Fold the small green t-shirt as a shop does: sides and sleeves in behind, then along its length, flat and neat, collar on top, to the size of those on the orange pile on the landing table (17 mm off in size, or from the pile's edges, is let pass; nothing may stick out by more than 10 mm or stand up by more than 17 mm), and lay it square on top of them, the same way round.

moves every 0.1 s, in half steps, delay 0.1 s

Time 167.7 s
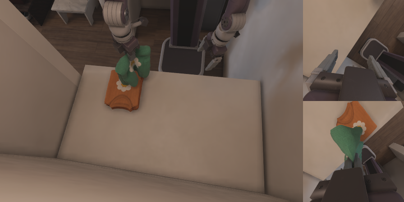C570 R464666353500600500432500573009e474572411 L542692364471596496474496597094e568582407

R482500503500534500500 L470494483496506515500
R483500502500532500500 L471492482496506515500
R483500502500532500500 L471492484496506515500
R483500502500532500500 L471494484496506515500
R484500500500530500500 L471494484497506516500
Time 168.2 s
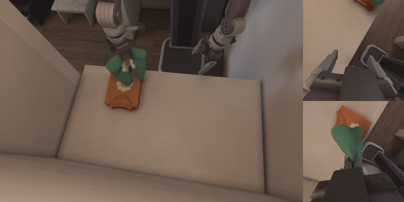C570 R459666353500600501454500589009e472572411 L535690360460591495480496598094e568585406

R484500500499530502500 L471494484497506516500
R486500501499528502500 L471494484496506515500
R486500501500528500500 L471494484496506515500
R486500501500528500500 L473494486496506515500
R486502501500526500500 L474494484496504515500
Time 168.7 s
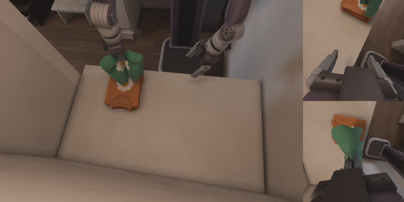C570 R455666353500600500480500598009e470573411 L527689355448585495486497599094e568590404

R487502503500524500500 L476494485497504513500
R487500503500524500500 L476494485497506513500
R489500501500524500500 L476494488495506512500
R490500502500522500500 L478494489495504512500
R490500502499522502500 L480494489497504510500
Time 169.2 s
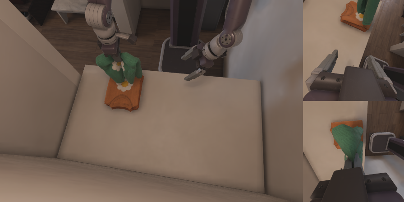C570 R452666353500600501503499600009e468575410 L520687351438578496491498600094e567594402

R492498501499520502500 L482496490497504510500
R492500501498518499500 L482496490497504510500
R492500501498518499500 L484498492498504509500
R492500501500518500500 L486498491499502507500
R493500502500514500500 L489498494499502507500
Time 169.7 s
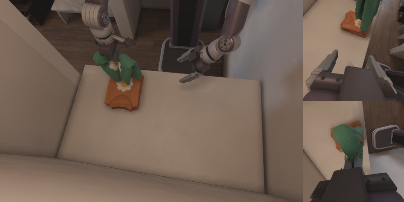C570 R449666353500600500521500598009e466575411 L515686348431573497495500600094e567598400

R496500502500508500500 L494498498
hold
hold
hold
hold
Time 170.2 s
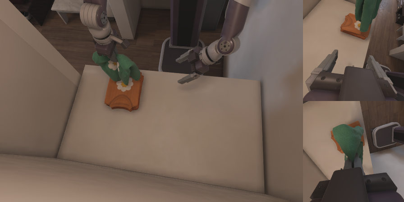C570 R448666353500600500525500597009e466575411 L513685347429571497495500600094e566600399

hold
hold
hold
hold
hold
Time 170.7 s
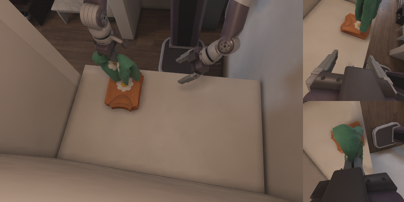C570 R448666353500600500525500597009e466575411 L513685347429571497495500600094e566600399

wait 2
R498500496496502502500 L500502500
R496500489493502502500 L500502497
R496500483490500502500 L499500494
R494500482490500502500 L499500494
R494500479489502504500 L499500494
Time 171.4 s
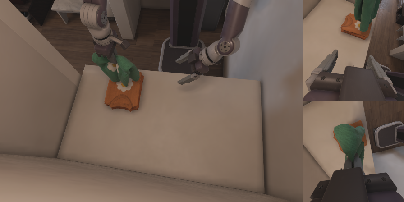C570 R448666350499600496526504597009e466575411 L513686346429571497495500600094e566600399

R493500476486502504500 L499500494
R492498475486502504500 L501500493500498500500
R490498474485502506500 L499502492
R491500470483500504500 L499502492
R493500468483500504500 L499500492
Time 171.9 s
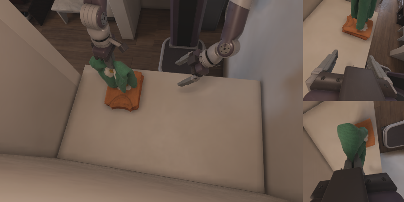C570 R445666343495599485527516595009e466576410 L513686343430571496495500600094e566602398

R491500467482502506500 L500500490
R491500467481502505500 L500502490
R492500465481502505500 L499500489
R494498464482502506500 L499500489497498500500
R495498462482500506500 L499500489
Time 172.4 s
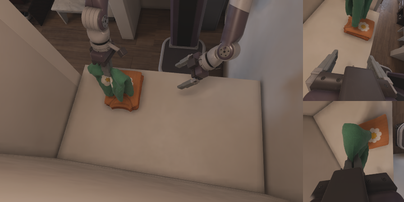C570 R443666334491595469527532591009e466578410 L513686340429571496495500600094e566603396

R495500462481500505500 L500500490500498500500
R495502462481500505500 L500502490
R495502462479500506500 L499502489
R496502461479500506500 L499500489
R495504462482498506500 L499500492
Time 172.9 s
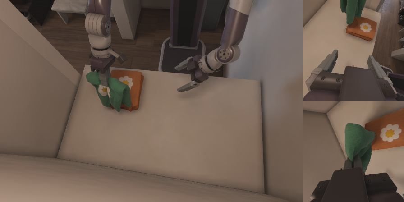C570 R441666323486588454525548584008e466581408 L512686337430571495493500600094e566605395

R495504462482498506500 L499500492
R496506463481498505500 L498502490
R497506466482500503500 L499500489500498500500
R495508468483500504500 L500500490
R497506469483498504500 L500500490
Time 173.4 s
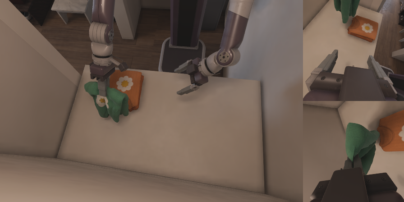C570 R440667312483579441522562576008e466588405 L512686334430571495493500600094e566608393

R497510472485498506500 L499500492
R497510475486500504500 L499502494
R499512476487500503500 L499500494
R498514480489500504500 L499500494
R498514483489500504500 L499500494
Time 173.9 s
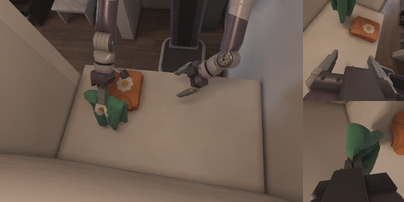C570 R439670304481570431519571567008e466595402 L511686331430571495493500600094e565610392

R500512484490498502500 L501500496499498502500
R499510486492498501500 L500502497
R498504493494500501500
hold
R500500503 L502500501
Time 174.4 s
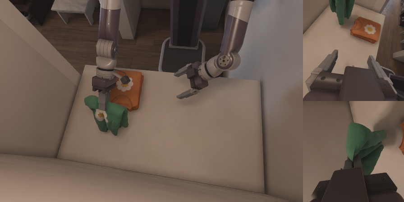C570 R438673300480565426517576562008e466601401 L511686329429570494492500600094e565611391

hold
hold
hold
R502504501497500500500
R502510501
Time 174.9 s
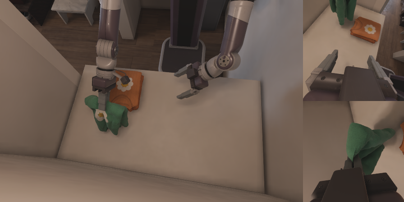C570 R438673300480565426517576562008e466601401 L511686329429570494492500600094e565611391

R500514503
R500516503497500503500
R500516503496500502500
R500516503496500502500
R500516503496500502500
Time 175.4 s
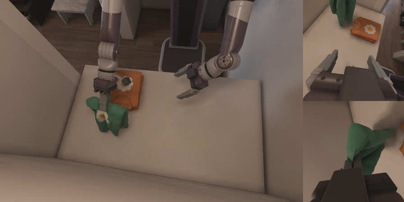C570 R438677300480563425516578561008e466605401 L511686329429570494492500600094e565611391

R500518503
R502518501496502502500
R500520503496500502500
R500518503496500502500
R500518503494500501500
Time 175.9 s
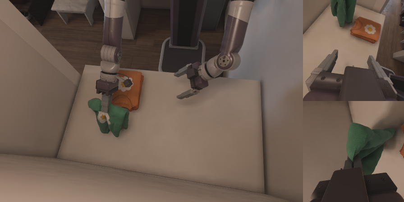C570 R438682300479560423515580558008e466610401 L511686329429570494492500600094e565611391

R501520506494500501500
R501520508496500502500
R504520514496500502500
R504518517496500502500
R504518521496502502500
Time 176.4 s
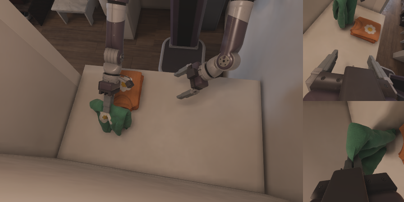C570 R439687302478557421514582555008e466613402 L511686329429570494492500600094e565611391

R502516523494502501500
R504518524
R502516523496500502500
R504516521496500502500
R504518521496500502500
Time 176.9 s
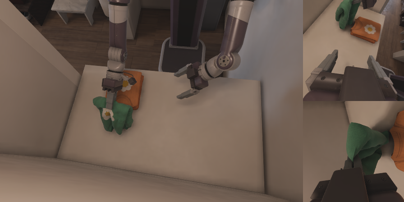C570 R439691307477554419514584552008e466613403 L511686329429570494492500600094e565611391

R502516523496500502500
R504516524
R504514524494500501500
R504514524
R502514523496502502500
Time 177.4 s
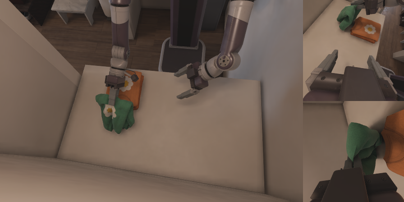C570 R440696312477551417513586549008e466614404 L511686329429570494492500600094e565611391

R502514523496502502500
R504516524
R504512521494500501500
R504512521494498501500
R504512524496498502500
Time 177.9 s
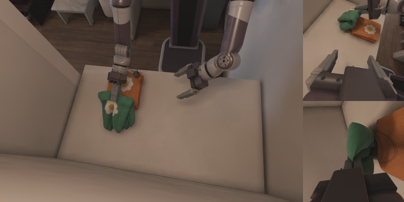C570 R441699318476548416513588546008e466615405 L511686329429570494492500600094e565611391

R502510523496498502500
R504510521494498501500
R502512520
R502512520497498500500
R503508518496496502500
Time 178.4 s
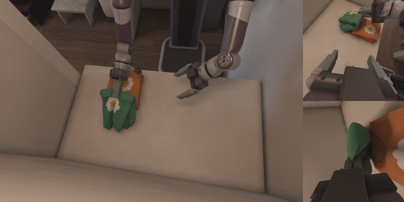C570 R441702324477545414512589543008e465617407 L511686329429570494492500600094e565611391

R503508518496496502500
R503508518
R502508517497498500500
R503508515496498502500
R501506514
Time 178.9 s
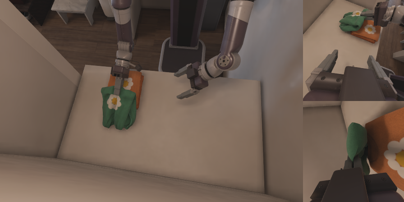C570 R442705328479542412510591541008e464619408 L511686329429570494492500600094e565611391

R503504513497500500500
R501504511
R501504508497498500500
hold
R500500503500500500500
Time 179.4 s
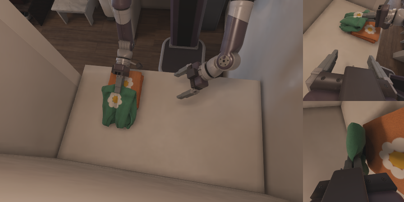C570 R442706331479540411509592539008e463619409 L511686329429570494492500600094e565611391

R502500501
hold
hold
R501502506
R502504510497498500500
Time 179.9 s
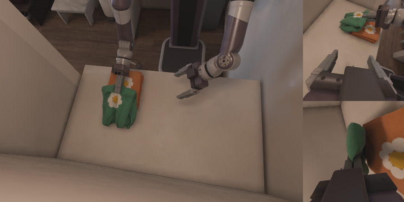C570 R442706330479541411509591540008e463619409 L511686329429570494492500600094e565611391

R503504513
R503504513
R503504513497498500500
R501506514
R502506517497498500500
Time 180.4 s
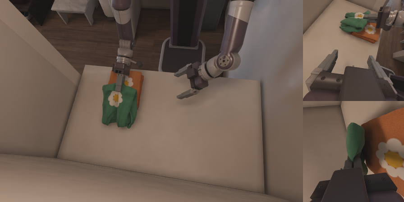C570 R443707333481539410508592538008e462620410 L511686329429570494492500600094e565611391

R502506517497496500500
R503506518
R504508517497498500500
R503508518496496502500
R503508518
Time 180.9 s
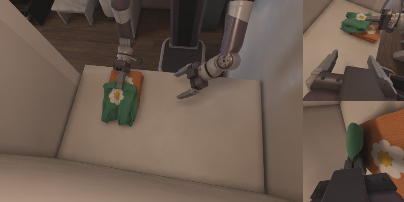C570 R443708337483537409507593537008e461622411 L511686329429570494492500600094e565611391

R504506521497498500500
R504506521497498500500
R504506521496496502500
R504508521494496501500
R502508523
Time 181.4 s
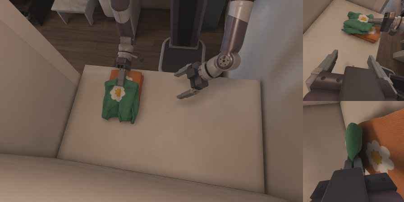C570 R444710342485535407505594535008e460624413 L511686329429570494492500600094e565611391

R502506523496498502500
R504506521496498502500
R505508522494498501500
R504508524
R502506523494498501500
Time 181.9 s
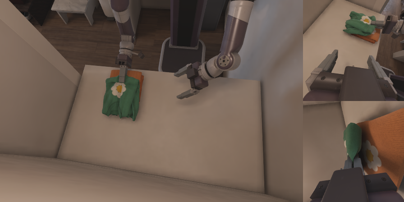C570 R445712347487531406504595531008e458627415 L511686329429570494492500600094e565611391

R502506520494498501500
R504508521
R504508521494498501500
R504508521
R503506518494500501500
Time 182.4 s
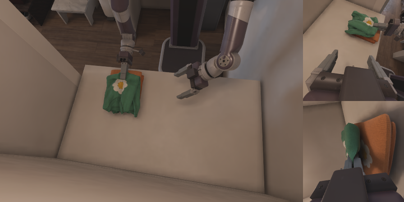C570 R445714353488527405503596527008e456630417 L511686329429570494492500600094e565611391

R502506517
R503508518496500502500
R503506518496498502500
R503506515496498499500
R501506514496500499500
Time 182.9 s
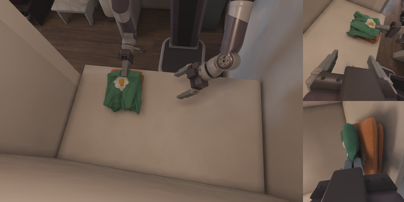C570 R446715357489524403502597523008e455634420 L511686329429570494492500600094e565611391

R501506514497500500500
R501504514497500500500
R503504513497500500500
R502504510
R502504507499500502500
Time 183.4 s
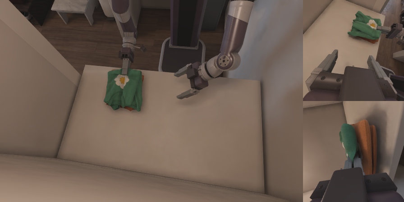C570 R446717360489521403503598521008e455636421 L511686329429570494492500600094e565611391

hold
hold
hold
R500498503500498500508
R500496503500498500513
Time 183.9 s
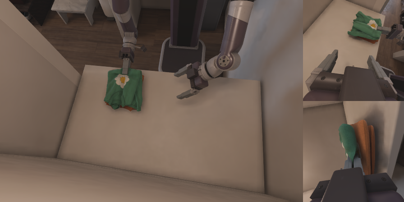C570 R446717361489521403502598521008e455637421 L511686329429570494492500600094e565611391

R499496502
hold
R502500501
R502500504
R503498513
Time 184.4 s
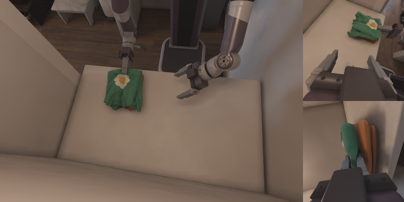C570 R446716361490521403502598521021e454636421 L511686329429570494492500600094e565611391

R504496524
R503496531498502499497
R502496535500502500509
R505494538
R504492539
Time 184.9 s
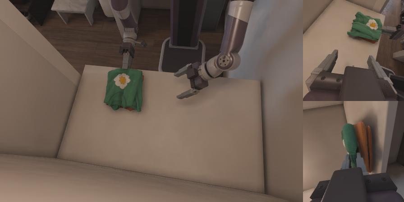C570 R447715368489521403502598521020e453635423 L511686329429570494492500600094e565611391

R505490541503500500500
R505488538506502499506
R504484529512506502500
R506482521517508504504
R509476515522508505500
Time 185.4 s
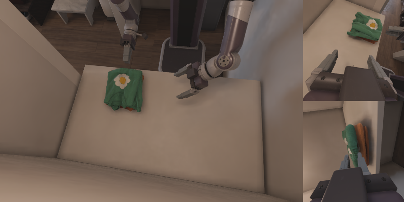C570 R448711377486528405502596528030e451629426 L511686329429570494492500600094e565611391

R510472513522510505505
R511468512522510505500
R512468510523510506505
R512470510523510506500
R514470509523508506500
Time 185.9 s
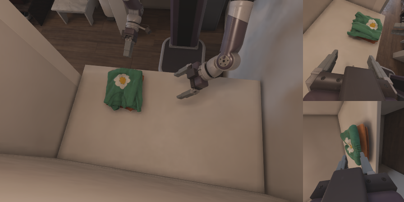C570 R451703380476546415501588548040e459611421 L511686329429570494492500600094e565611391

R515472510524498509500
R514476511522488511505
R514478511520484511500 L500500503
R515478510520482511503
R518480510522482511500
